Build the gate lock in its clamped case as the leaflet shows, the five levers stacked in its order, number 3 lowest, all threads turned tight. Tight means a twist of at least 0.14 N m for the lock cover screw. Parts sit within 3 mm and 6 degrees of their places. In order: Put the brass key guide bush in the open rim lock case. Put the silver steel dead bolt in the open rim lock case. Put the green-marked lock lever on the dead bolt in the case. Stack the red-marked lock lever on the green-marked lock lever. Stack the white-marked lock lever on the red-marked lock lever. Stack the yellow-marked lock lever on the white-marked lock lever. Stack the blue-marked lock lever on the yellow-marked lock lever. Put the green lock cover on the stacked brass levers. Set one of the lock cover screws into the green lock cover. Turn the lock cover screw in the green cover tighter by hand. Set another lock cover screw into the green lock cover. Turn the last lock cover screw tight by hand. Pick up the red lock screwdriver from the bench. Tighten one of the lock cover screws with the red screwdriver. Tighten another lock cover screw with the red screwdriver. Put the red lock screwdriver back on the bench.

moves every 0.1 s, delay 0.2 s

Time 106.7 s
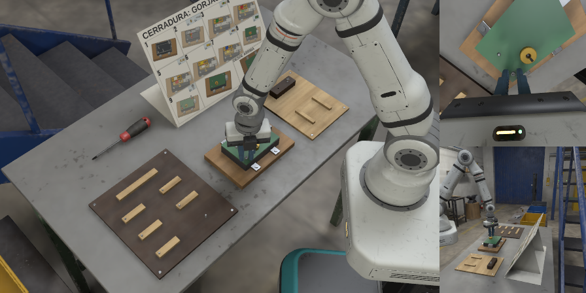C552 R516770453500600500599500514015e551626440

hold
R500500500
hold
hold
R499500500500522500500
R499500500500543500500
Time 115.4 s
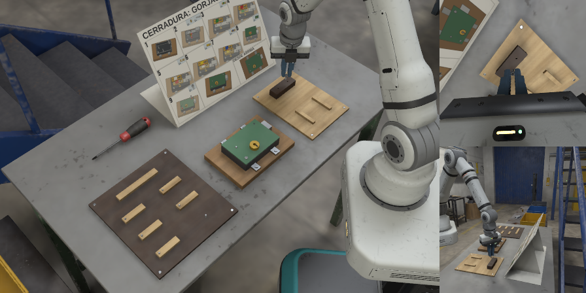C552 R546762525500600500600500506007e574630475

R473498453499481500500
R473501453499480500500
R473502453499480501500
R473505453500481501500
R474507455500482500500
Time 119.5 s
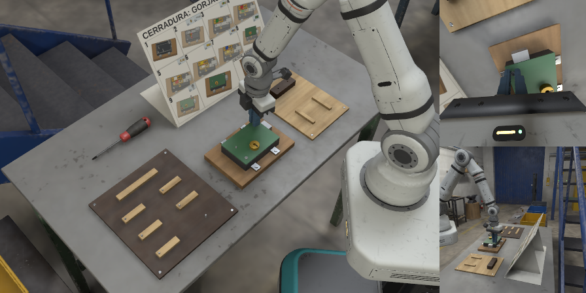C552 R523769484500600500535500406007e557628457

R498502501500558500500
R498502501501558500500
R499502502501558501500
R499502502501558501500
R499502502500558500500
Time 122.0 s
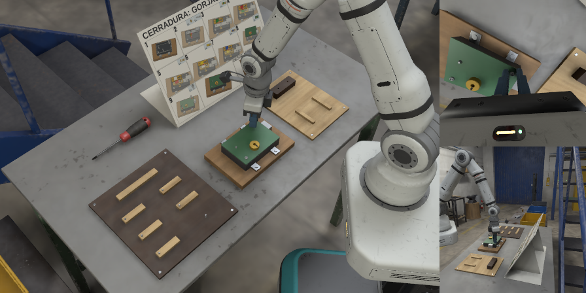C552 R522770485500600500501500600014e556628457

R501500500500443500500
R500500500500443500500
R500500500499444500500
R500500500499444500500
R500500500500443500500
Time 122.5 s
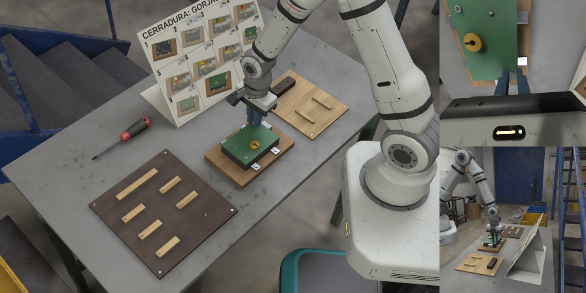C552 R522770485500600500415500552014e556628457

R500499500500443500500
R500499500500443500500
R500500501500443500500
R500500500500443500500
R500500500500443500500
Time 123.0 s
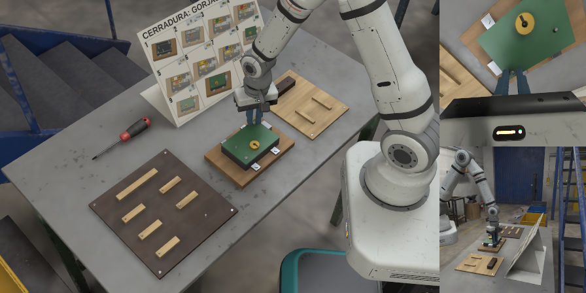C552 R522769485500600500412500453014e557628457

R500500500500443500500
R501500500500443500500
R500500500500443499500
R500500500500443499500
R500500500500443500500
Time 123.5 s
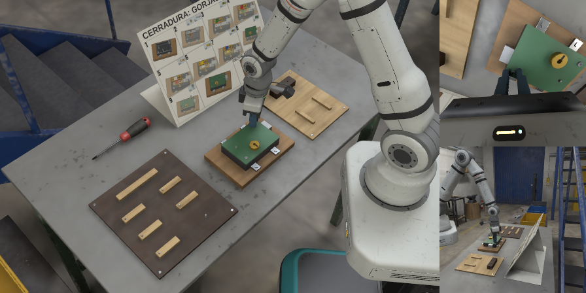C552 R523770485499600500495500400014e557628457

R500500500500443500500
R500500500500444500500
R500500500500444500500
R500500500500443500500
R501499500500443500500
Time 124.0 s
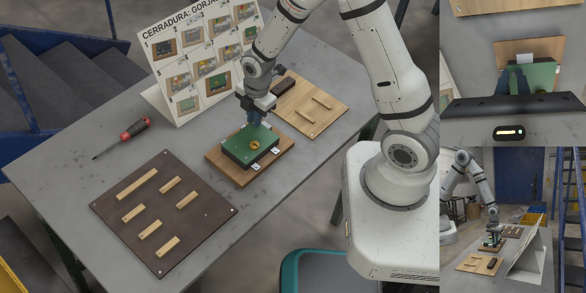C552 R522770485500600500583500445014e556628457

R500499500500443500500
R500500500499443500500
R500500500499447500500
R500500500500466500500
hold
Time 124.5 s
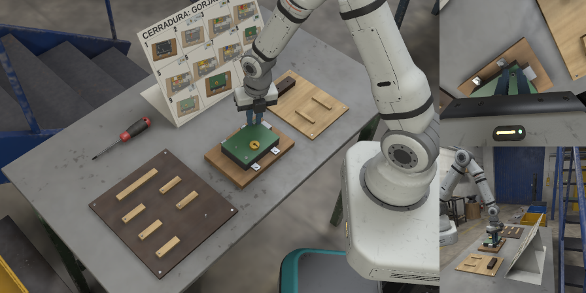C552 R522770485500600500590500543014e557628458

R500500500500498500500
R500500500500500500486
hold
hold
hold
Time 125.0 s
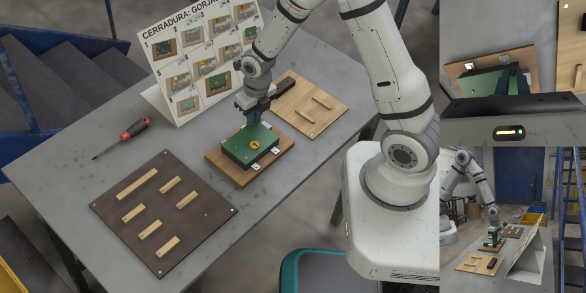C552 R522770485500600500579500561014e556628457

hold
hold
R500500500500523500500
R500500500500546500500
R500500500500556500500
R500500500500557500500
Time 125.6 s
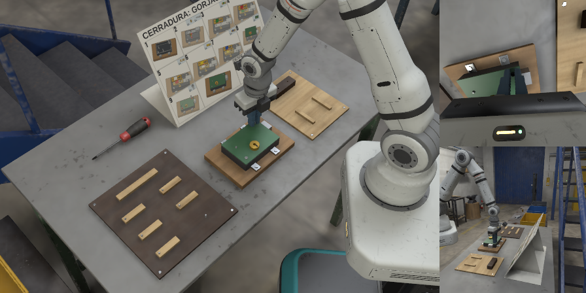C552 R522770485500600500591500542008e556628457

R500500500500557500500
R499500500500557500500
R499500500501557500500
R499500500501557500500
R498500500500557500500
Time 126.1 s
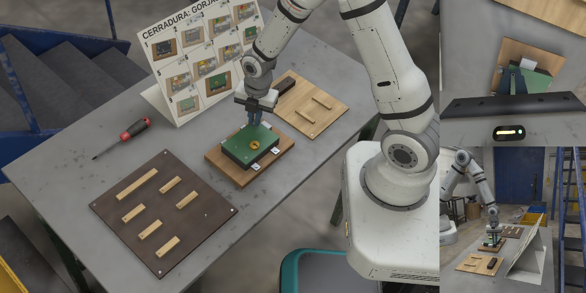C552 R523770485500600500583500444008e556628458

R498500500500557501500
R498500500501557501500
R498500501501557501500
R498500501500557501500
R498500501500557501500
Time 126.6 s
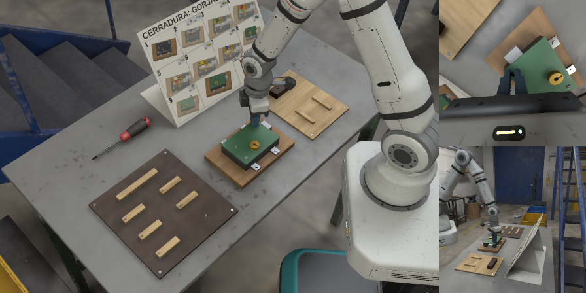C552 R523770484500600500494500400008e556628457

R498500502500557500500
R498500502501557500500
R498500502501557500500
R499500502501557501500
R499500502501557501500
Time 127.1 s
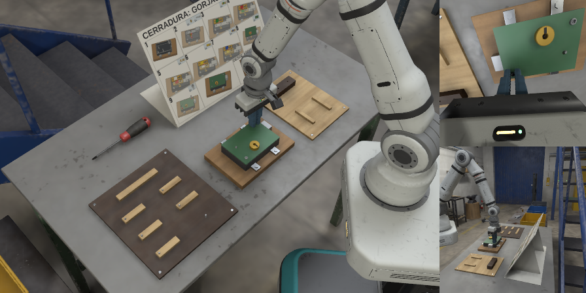C552 R523770484501600500411501454008e556628457

R499500502501557501500
R499500502501557500500
R500500502501557500500
R500500502501557500500
R500500502501557500500
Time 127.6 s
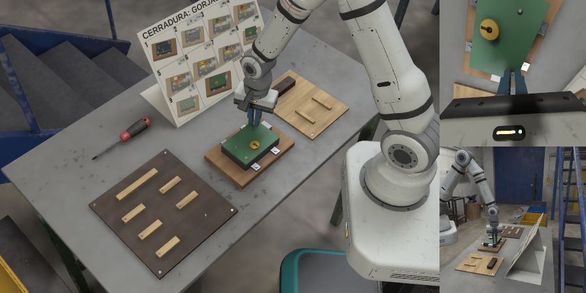C552 R522770484500600500415500553008e556628457

R500500502501557500500
R500500502501557500500
R501500501501557500500
R501500501501554500510
R501500501500535500507
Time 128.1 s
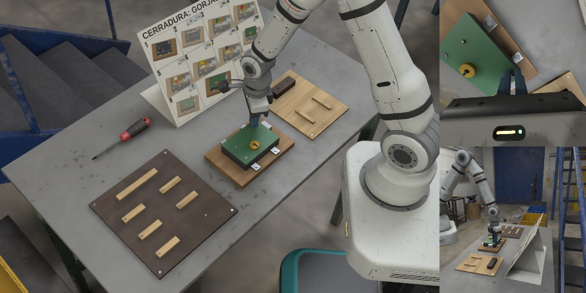C552 R522770484500600500502500600008e556628457

hold
hold
R499499500501496500500
R500499500501477500500
R500500500500456500500
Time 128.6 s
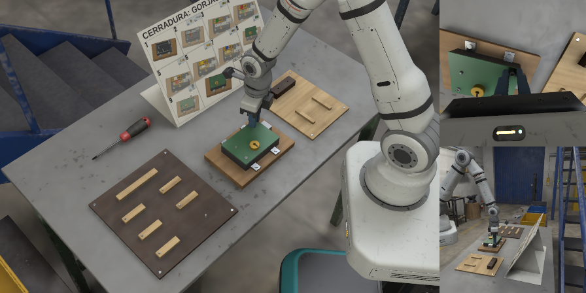C552 R523770485500600500542500591015e556628458

R500500500499445500500
R500500500499443500500
R500500500500443500500
R500500500500443500500
R500500500500443500500
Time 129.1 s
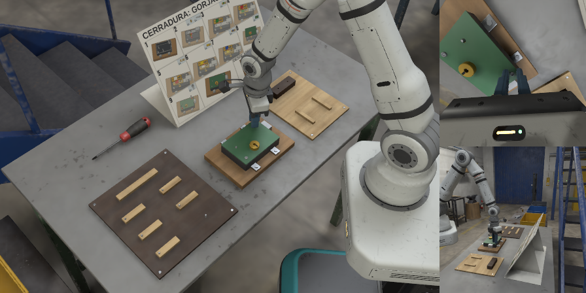C552 R522770485500600500461500592015e556628458

R500500500500443500500
R501499500500443500500
R501499500500443500500
R500500500499444500500
R500500500499444500500
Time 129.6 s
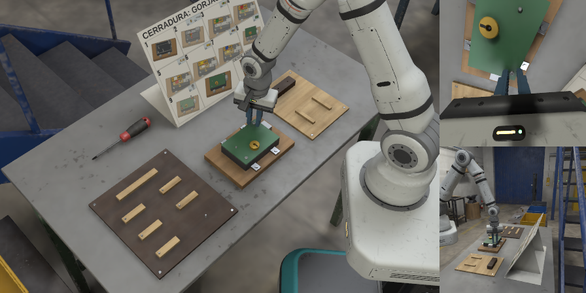C552 R522770485500600501401500513015e557628457

R500500500500443500500
R500500500500443500500
R500500500500443500500
R500500500500443500500
R500500500500443500500
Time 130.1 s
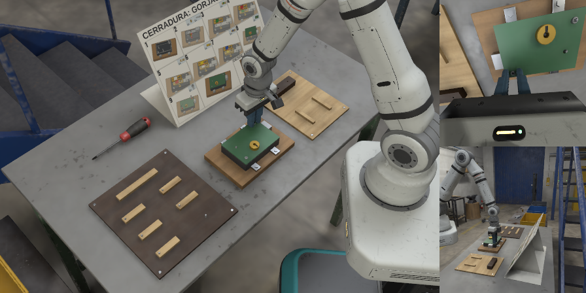C552 R522770485500600500438500422015e556628458

R500500500500443500500
R500500500500443500500
R500499500500443500500
R500499500500443500500
R500500500500443500500
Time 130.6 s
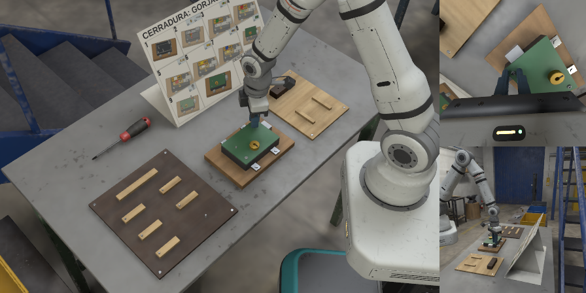C552 R522770485500600500536500407015e556628458

R500500500500443500500
R500500500500443500500
R500500500500443500500
R500500500500444500500
R500500500500444500500
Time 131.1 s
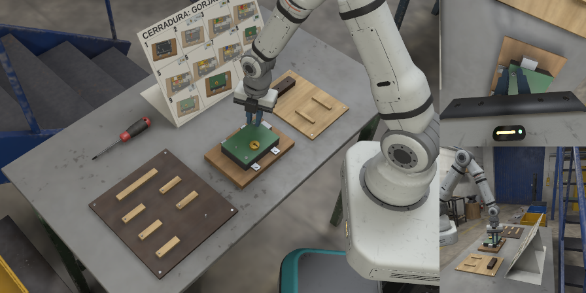C552 R522770485500600500599500484015e556628458

R501500500500447500500
R501500500500466500500
R500499500500487500500
hold
R500500500500500500485
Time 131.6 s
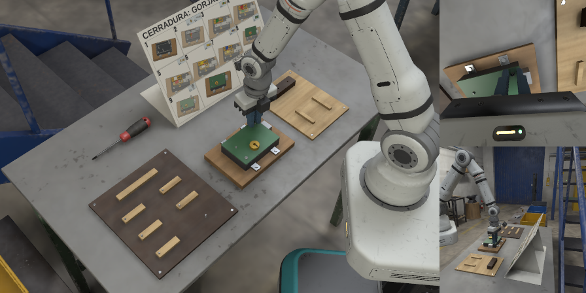C552 R523770485500600500580500560015e556628457

hold
hold
hold
hold
hold
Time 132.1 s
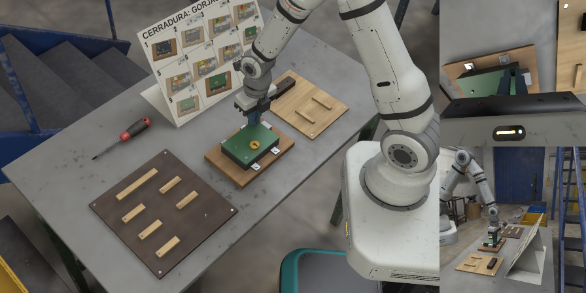C552 R522770485500600500579500561008e556628457

R500500500500523500500
R500500500500546500500
R500500500500556500500
R500500500500557500500
R500500500500557500500
R499500500501557500500
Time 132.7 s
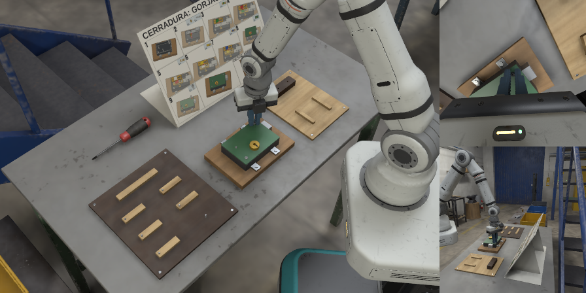C552 R523770485500600500600500503008e556628458

R499500500501557500500
R499500500500557501500
R498500500500557501500
R498500500500557500500
R498500501501557500500
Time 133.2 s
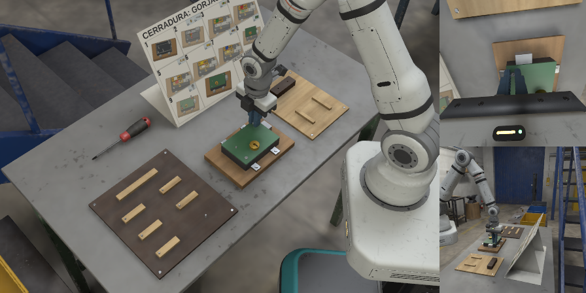C552 R523770485500600500553500415008e556628458

R498500501501557501500
R498500501501557501500
R498500501500557501500
R499500501500557500500
R499500502500557500500
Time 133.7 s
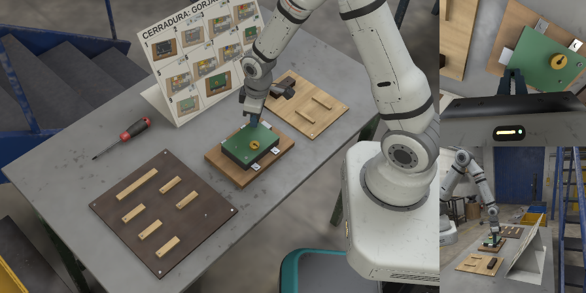C552 R523770484500600500454500411008e556628457

R499500502501557500500
R499500502501557501500
R499500502501557501500
R499500502501557500500
R499500502501557500500
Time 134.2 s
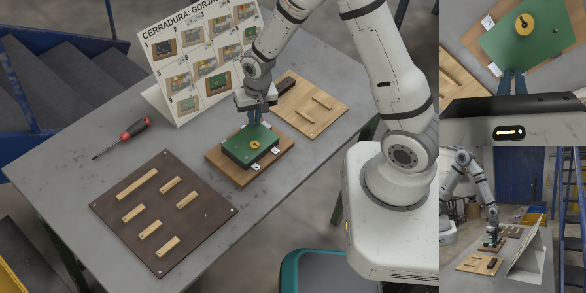C552 R523770484500600500400500494008e556628458

R499500501501557500500
R499500501501557501500
R500500501501557501500
R500500501501557500500
R500500501500557500500
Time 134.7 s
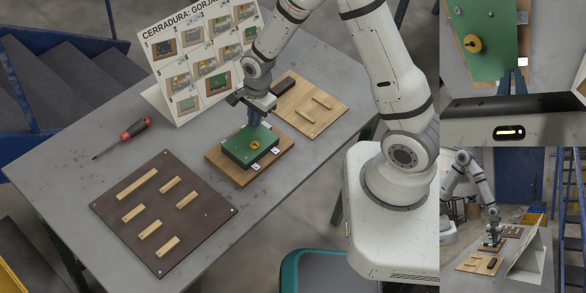C552 R523770484500600500444500583008e556628458

R500500501500557500500
R500500501500554500510
R500500501501534500507
R500499501501513500500
hold
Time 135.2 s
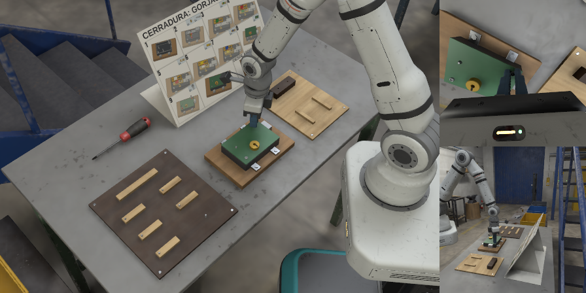C552 R523770484500600500538500592009e556628458

R500500500500496500500
R500500500500477500500
R500500500500456500500
R500500500500445500500
R500500500500443500500
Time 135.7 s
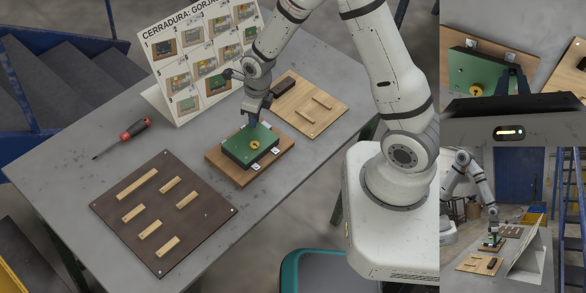C552 R522770485500600500522500598015e556628457

R500500500499443500500
R500500500499443500500
R500500500500443500500
R500500500500443500500
R500499499500444500500
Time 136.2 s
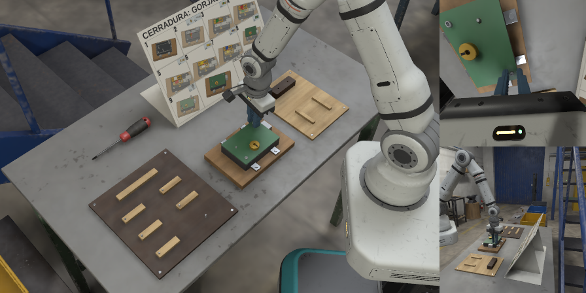C552 R522770485500600500427500568015e556628458

R501500500500444500500
R501500500500443500500
R500500500500443500500
R500499500500443500500
R500500500500443500500
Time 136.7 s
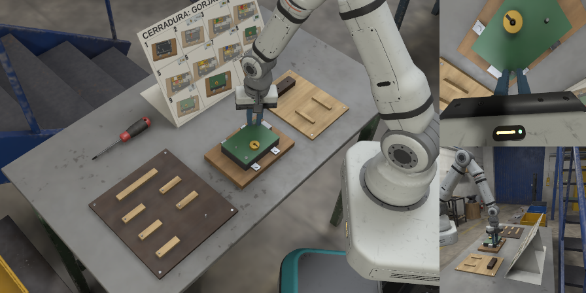C552 R523770485500600500404500472015e556628458

R500500500500443499500
R500500500500443499500
R500500500500443500500
R500500500500443500500
R500500500500443500500
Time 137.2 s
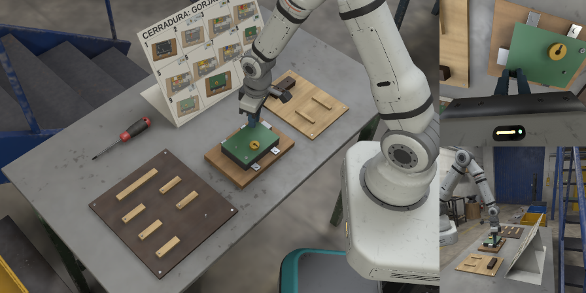C552 R522770485500600500475500403015e556628458

R500500500500443500500
R501500500500443500500
R501499500500443500500
R500499500500444500500
R500500500500444500500
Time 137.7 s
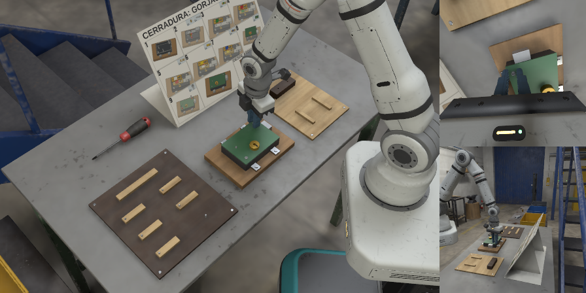C552 R523770485500600500571500429015e556628458

R500500500500443500500
R500500500500443500500
R500500500500443500500
R500500500500447500500
R500500500500466500500
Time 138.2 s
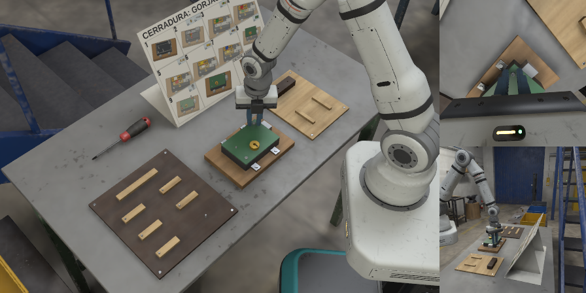C552 R522770485500600500597500524015e556628458

R500499500500487500500
hold
R500500500500500500485
hold
R500500500
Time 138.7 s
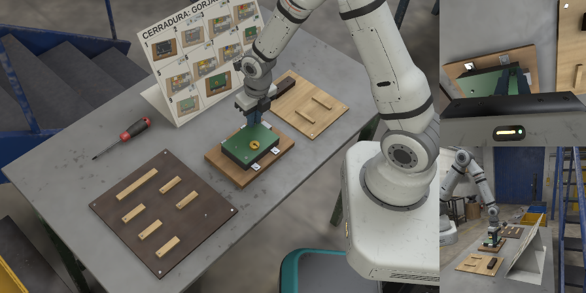C552 R522770485500600500579500561015e556628458

hold
hold
hold
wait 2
R500499500500523500500
R500499500500546500500
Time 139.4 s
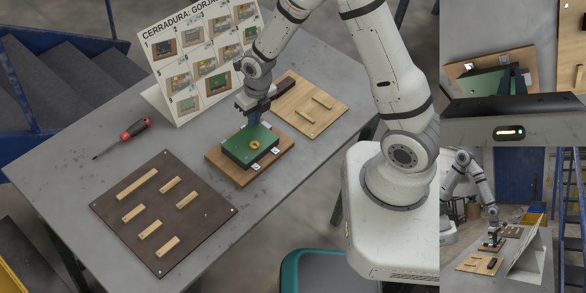C552 R522770485500600500579500561008e556628458

R500499500500556500500
R500499500500557500500
R500499500500557500500
R499499500500557500500
R499499500500557500500
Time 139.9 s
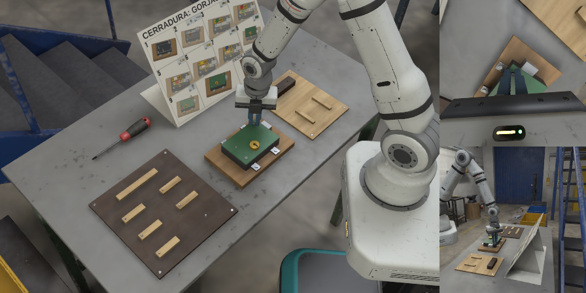C552 R523770485500600500596500472008e556628458

R499499500500557500500
R499499500501557500500
R498499500501557500500
R498499501500557501500
R498499501500557501500
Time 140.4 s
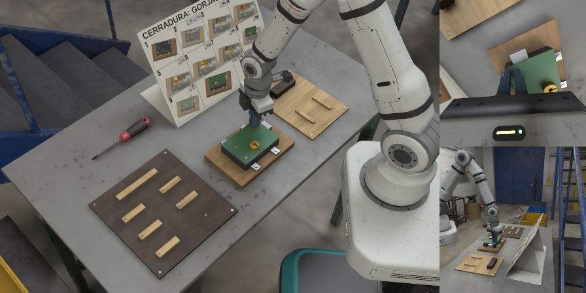C552 R523770484501600500525500403008e556628457

R498499501501557501500
R498499501501557500500
R498499502501557501500
R498499502500557501500
R498499502501557501500
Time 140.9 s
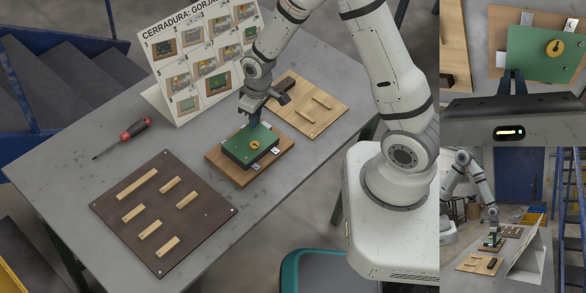C552 R523770484501600500429500429008e556628458

R499499502501557500500
R499499502501557500500
R499499502501557501500
R499499502501557501500
R500499502501557500500
